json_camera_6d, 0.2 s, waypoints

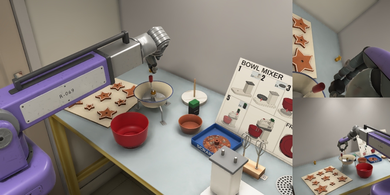R 28 -121 1324, 18 71 68, -29 -63 72, 19, tips 16 31 121, 23 65 123, 6 64 123, -8 28 65, -17 31 57. Base. Camera 1683, -5 -83 -56
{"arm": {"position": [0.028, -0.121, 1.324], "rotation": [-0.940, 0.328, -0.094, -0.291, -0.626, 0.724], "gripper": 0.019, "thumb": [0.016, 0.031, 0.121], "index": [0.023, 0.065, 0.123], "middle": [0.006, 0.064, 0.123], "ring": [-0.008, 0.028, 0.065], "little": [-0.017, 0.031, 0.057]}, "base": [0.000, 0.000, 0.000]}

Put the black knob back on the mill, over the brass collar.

{"arm": {"position": [0.026, -0.084, 1.301], "rotation": [-0.921, 0.294, -0.254, -0.378, -0.524, 0.764], "gripper": 0.004, "thumb": [0.017, 0.046, 0.116], "index": [0.022, 0.057, 0.121], "middle": [0.005, 0.056, 0.120], "ring": [-0.008, 0.028, 0.064], "little": [-0.016, 0.031, 0.058]}, "base": [0.000, 0.000, 0.000]}
